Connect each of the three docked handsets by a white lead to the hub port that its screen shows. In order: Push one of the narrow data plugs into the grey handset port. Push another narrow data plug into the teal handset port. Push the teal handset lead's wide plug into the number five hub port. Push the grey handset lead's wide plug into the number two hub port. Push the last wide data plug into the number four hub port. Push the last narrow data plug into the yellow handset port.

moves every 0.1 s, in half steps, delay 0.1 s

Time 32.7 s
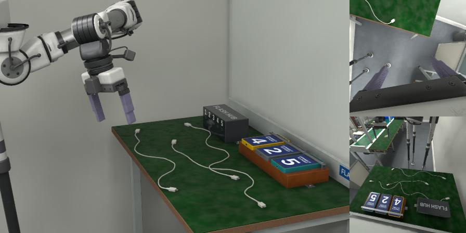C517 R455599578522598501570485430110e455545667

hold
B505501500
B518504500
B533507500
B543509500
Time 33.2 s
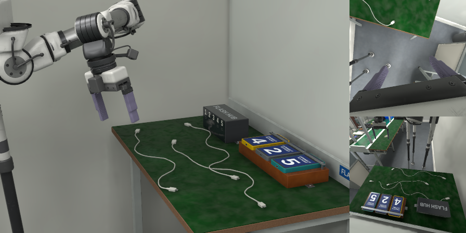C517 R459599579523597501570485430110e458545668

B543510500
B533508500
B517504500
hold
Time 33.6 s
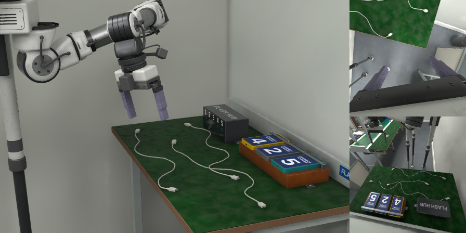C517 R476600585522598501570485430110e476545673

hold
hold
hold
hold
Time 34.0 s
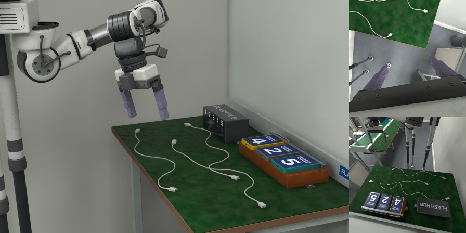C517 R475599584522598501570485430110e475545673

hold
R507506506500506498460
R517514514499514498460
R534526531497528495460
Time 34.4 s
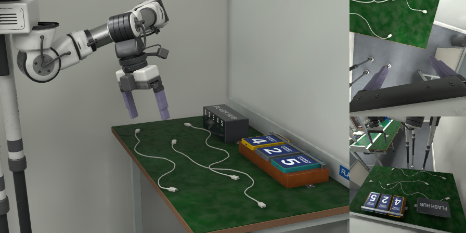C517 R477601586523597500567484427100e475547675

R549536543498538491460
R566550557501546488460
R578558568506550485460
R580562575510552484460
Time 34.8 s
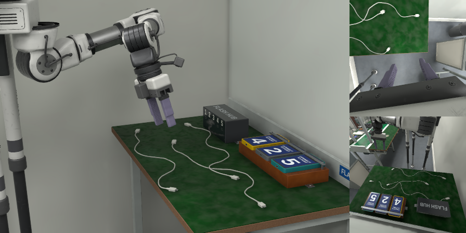C517 R488609596528596493543481412053e471554687

R580562575514550485500
R582562576515550487500
R582564578517550490500
R580564577516550492500
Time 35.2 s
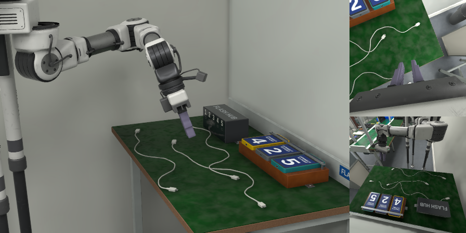C517 R505623612534594490507487401020e462563703

R580562577518550494500
R579562575518550494500
R575560572518550494500
R567556564514550495500
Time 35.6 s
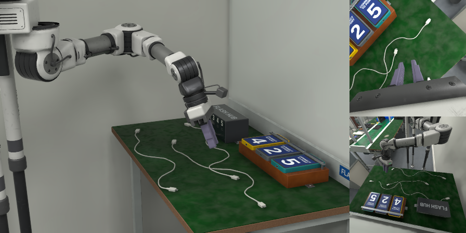C517 R521636628534594490470500404020e455568710

R555550553507548496500
R540542539500544498500
R527534525493538502500
R516524512493528504500
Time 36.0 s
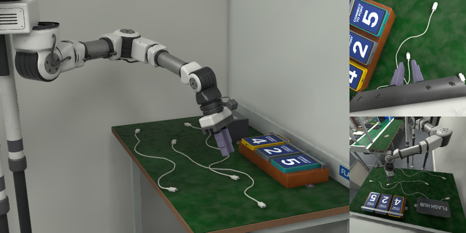C517 R531647639530594482441504420020e452573713

R507516504495518503500
R502508500498510501500
R500504500
hold
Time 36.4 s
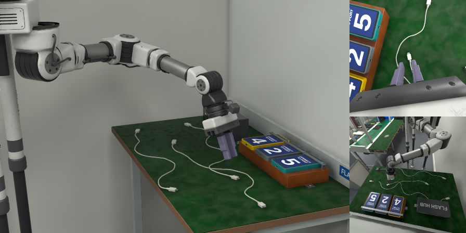C517 R533650640526593475431500427020e452577713

hold
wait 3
R504512493
R508526485
R511542482
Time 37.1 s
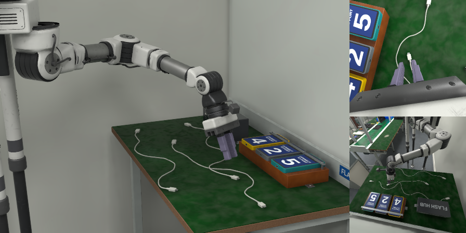C517 R533650639526593475431500427020e452578713

R510548484
R506546491
R501538496
R500524500
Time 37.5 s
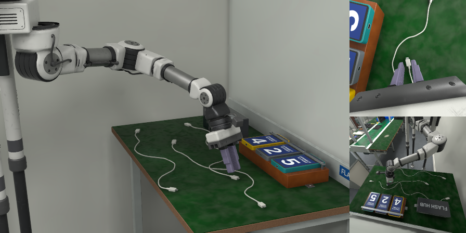C517 R535660636526593475431500427020e455583710

R500516500
hold
hold
hold
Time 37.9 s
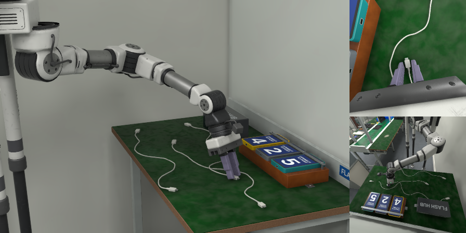C517 R535664636526593475431500427020e455585709

R500500502500500500480
hold
R500500500
hold
hold
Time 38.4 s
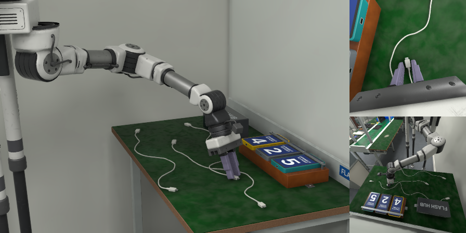C517 R535664636526593475431500427015e455585709

hold
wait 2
R500490500
R500476500
R500456502
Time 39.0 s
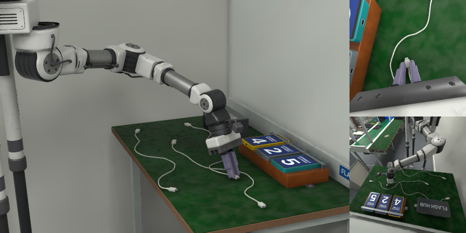C517 R535661636526593475431500427012e455584709

R500442502502496500500
R504440507502482500500
R507450512502470499500
R511468521507456498500
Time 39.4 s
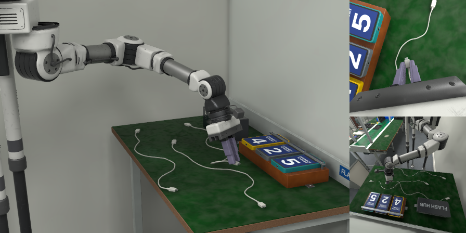C517 R536651637528594479438501422012e455578710

R514484526509444498500
R515494530505440497500
R515500530500440500500
R512506526494440501500
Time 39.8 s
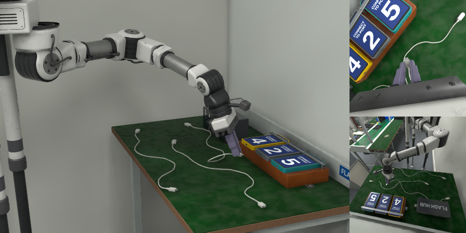C517 R538648643535594495473505404012e456573709

R511510521487442501500
R510516517488446499500
R511520515494452501500
R512520511500462500500
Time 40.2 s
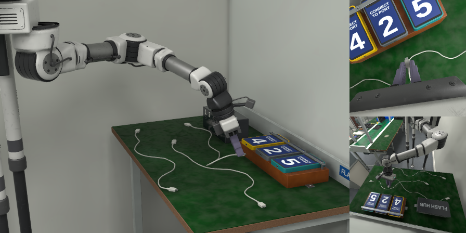C517 R541650647535594503514498401013e457576708

R512514511504470501500
R511508507504482501500
R509504504
R506502501
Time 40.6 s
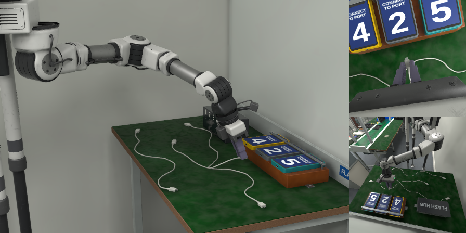C517 R543653649533594511532500405013e461578705

R504500501500500500500
hold
hold
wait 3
R512500503
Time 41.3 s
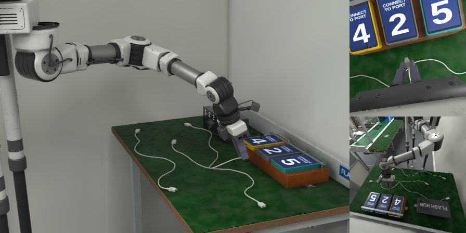C517 R544653650533594511532500405013e461578704

R523500508
R533500510
R536500513500500498500
R531500510
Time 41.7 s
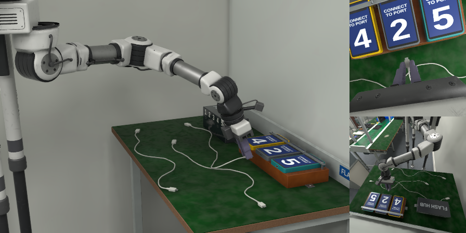C517 R548653651533594511532500405012e463578703

R523500508
R515498506
R512498503500500498500
R512500503
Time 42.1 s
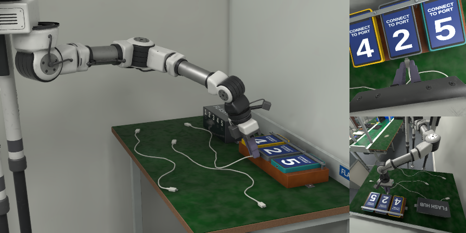C517 R553653653533594511532500405012e464578701

R513500505503500497500
hold
hold
R517500506499498494500
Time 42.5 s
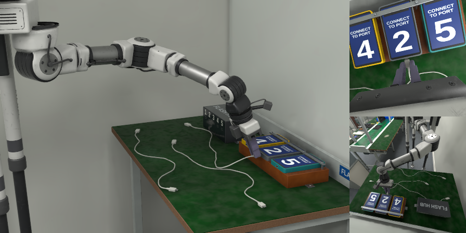C517 R554653653533593512532501405012e465578700

R523500508502498492500
R528500511502500490500
R526500511
hold
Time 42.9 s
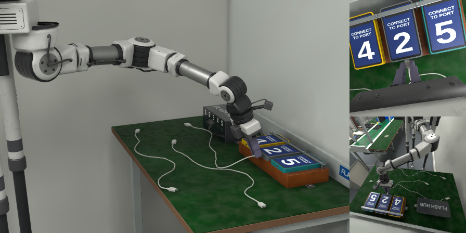C517 R554653653534593513532501405012e465579700

hold
R515500506501500494500
R504500501499500498500
R500500498498500500500
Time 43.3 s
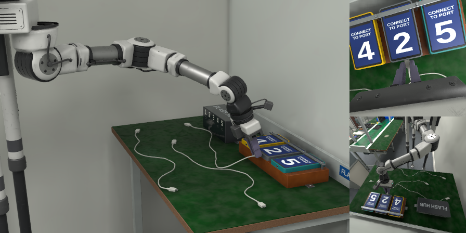C517 R554653653534593512532501405012e465579700

R497500497
hold
R496500499500500502500
hold
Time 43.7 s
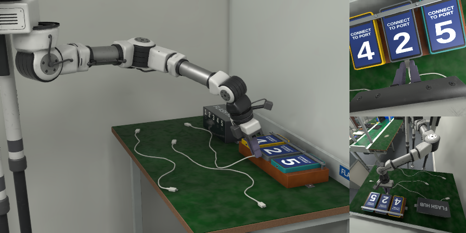C517 R554653653534593512532500405012e465579700

hold
R497500497500500502510
R497500497500500502508
hold
hold
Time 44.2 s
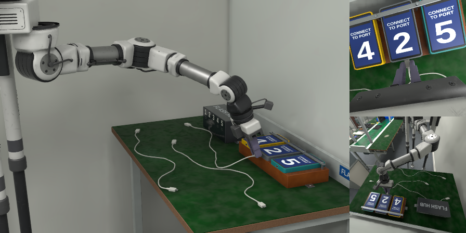C517 R554653653534593512532500405013e465579700

hold
hold
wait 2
R498496500
R494490499
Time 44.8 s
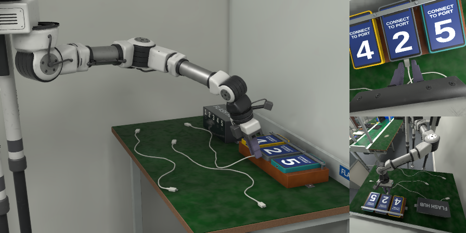C517 R554653653533594512532500405020e465579700

R491480496
R486474488500506500500
R486474474498518500500
R488478456497530497500
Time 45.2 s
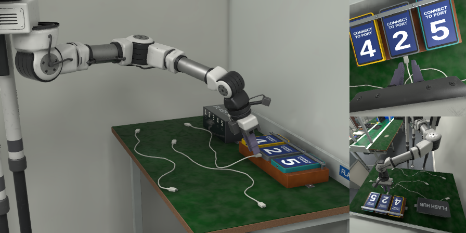C517 R552649651534594510529500404020e464576701

R491486434499544498500
R491492418502556499500
R492496407508560500500
R493498404513560499500
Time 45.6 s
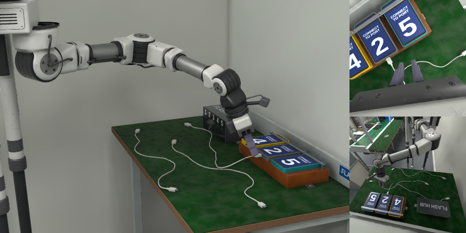C517 R550646634536593497489501401020e466575698

R493502402515558497500
R493502402515558496500
R493500402511560497500
R493500404504562499500
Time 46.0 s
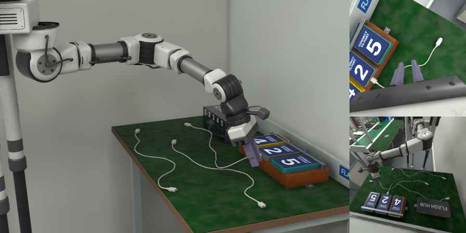C517 R549646616536593493453511412020e472574690

R492504414495562503500
R491508426488560505500
R491514442487554509500
R492520459491546510500
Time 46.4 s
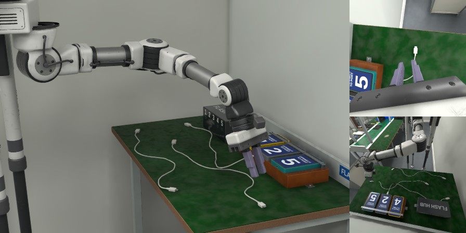C517 R547647598526593475420507440020e476577683

R494520476494532509500
R497518489497520505500
R499510498498510501500
R500506500
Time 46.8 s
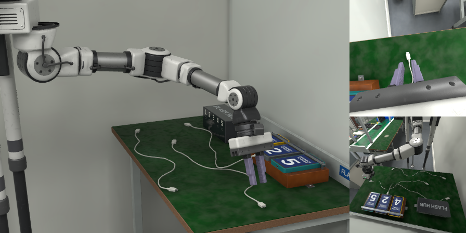C517 R546651593515593467409500459020e477583679

hold
hold
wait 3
R502512492
R506524485
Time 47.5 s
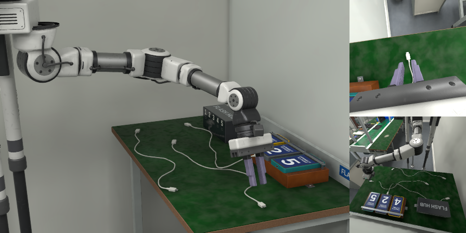C517 R546652594515593466409500459020e477584679

R507536479
R506542483
R503542488
R503534497
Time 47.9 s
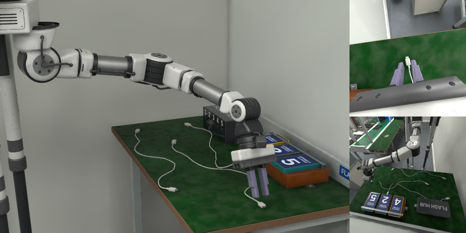C517 R548661590515593467409500459020e478588674

R500522500
R500512500
R500506500
hold
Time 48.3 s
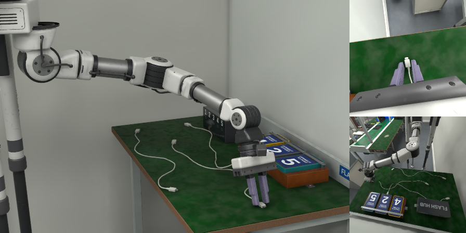C517 R548664590515593466409500459020e478590673

hold
R500498500500502500480
hold
hold
hold
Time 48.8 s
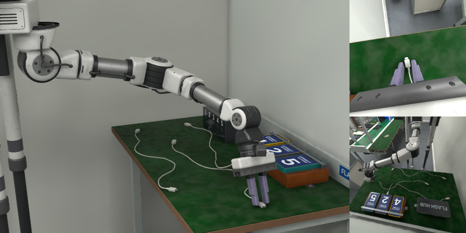C517 R548664590514593466408500460020e478590673

hold
hold
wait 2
R500488500
R500474500
